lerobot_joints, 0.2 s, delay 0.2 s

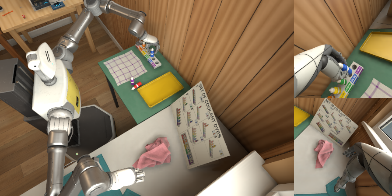R joints -21 83 67 124 96 -98 24, 377 -560 233, 0 0 -100, 100 0 0, 104, tips 9 -10 133, 25 112 135, 7 113 135, -11 113 131. L joints 100 70 -87 93 -94 60 -137, 678 221 139, -1 0 -100, -100 10 1, 18, tips 16 -32 134, 26 -66 136, 7 -67 135, -11 -46 60. Torso joints 503. Base. Camera 444 -666 1154, 10 46 -88, 98 -22 0
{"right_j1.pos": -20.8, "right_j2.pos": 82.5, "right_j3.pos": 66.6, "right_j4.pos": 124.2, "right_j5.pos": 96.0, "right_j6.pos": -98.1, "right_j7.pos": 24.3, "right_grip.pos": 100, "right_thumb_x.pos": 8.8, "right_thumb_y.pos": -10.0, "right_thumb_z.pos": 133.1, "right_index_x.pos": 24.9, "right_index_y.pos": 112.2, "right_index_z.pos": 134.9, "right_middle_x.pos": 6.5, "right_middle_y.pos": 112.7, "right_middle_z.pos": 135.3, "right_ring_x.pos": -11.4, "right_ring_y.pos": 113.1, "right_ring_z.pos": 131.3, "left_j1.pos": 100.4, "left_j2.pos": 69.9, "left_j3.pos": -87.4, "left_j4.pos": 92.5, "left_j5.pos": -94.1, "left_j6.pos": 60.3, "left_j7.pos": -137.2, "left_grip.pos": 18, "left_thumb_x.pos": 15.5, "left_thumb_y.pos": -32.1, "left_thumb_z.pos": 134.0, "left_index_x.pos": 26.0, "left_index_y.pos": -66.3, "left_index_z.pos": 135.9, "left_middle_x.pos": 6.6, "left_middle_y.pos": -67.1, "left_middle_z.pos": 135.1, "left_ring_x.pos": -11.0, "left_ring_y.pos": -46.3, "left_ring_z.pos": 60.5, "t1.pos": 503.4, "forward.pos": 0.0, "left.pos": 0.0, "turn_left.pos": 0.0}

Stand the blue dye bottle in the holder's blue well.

{"right_j1.pos": -20.8, "right_j2.pos": 82.5, "right_j3.pos": 66.7, "right_j4.pos": 124.2, "right_j5.pos": 96.0, "right_j6.pos": -98.1, "right_j7.pos": 24.2, "right_grip.pos": 100, "right_thumb_x.pos": 8.8, "right_thumb_y.pos": -9.9, "right_thumb_z.pos": 133.1, "right_index_x.pos": 24.9, "right_index_y.pos": 112.2, "right_index_z.pos": 134.9, "right_middle_x.pos": 6.5, "right_middle_y.pos": 112.7, "right_middle_z.pos": 135.4, "right_ring_x.pos": -11.4, "right_ring_y.pos": 113.0, "right_ring_z.pos": 131.4, "left_j1.pos": 94.8, "left_j2.pos": 69.9, "left_j3.pos": -88.2, "left_j4.pos": 90.4, "left_j5.pos": -97.1, "left_j6.pos": 54.8, "left_j7.pos": -138.7, "left_grip.pos": 3, "left_thumb_x.pos": 16.4, "left_thumb_y.pos": -43.7, "left_thumb_z.pos": 131.3, "left_index_x.pos": 25.2, "left_index_y.pos": -59.2, "left_index_z.pos": 133.8, "left_middle_x.pos": 6.2, "left_middle_y.pos": -63.4, "left_middle_z.pos": 134.2, "left_ring_x.pos": -11.0, "left_ring_y.pos": -45.8, "left_ring_z.pos": 60.4, "t1.pos": 503.4, "forward.pos": 0.0, "left.pos": 0.0, "turn_left.pos": 0.0}
